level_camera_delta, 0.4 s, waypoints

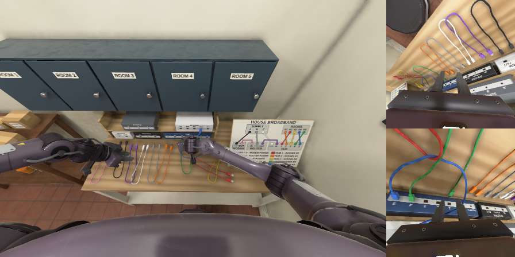R -49 681 412, -22 81 54, -92 0 -38, 27. L -315 584 280, 33 89 32, -70 0 72, 28. Base. Head 0 52. Camera 769, 0 79 61, 100 0 0

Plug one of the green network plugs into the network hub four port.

R496506499498497500501 L500500500 B500500500
